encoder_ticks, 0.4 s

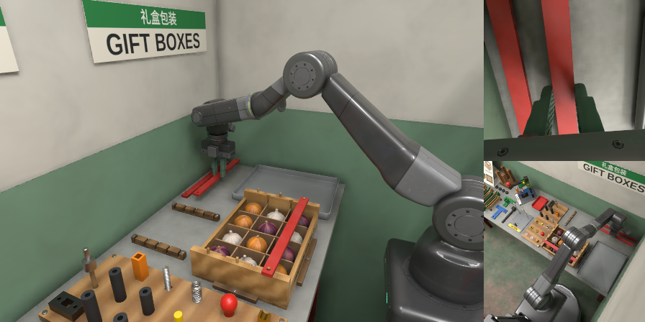R joints 11 62 43 0 74 81, 727 -202 41, 0 0 -100, -100 4 0, 21. Torso joints 387. Base. Camera 291 637 499, 35 -85 -40, -92 -38 0
2178,2756,2543,2046,2890,2968,21,387,0,0,2048

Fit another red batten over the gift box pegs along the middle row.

2114,2605,2767,2046,2820,3032,0,387,0,0,2048
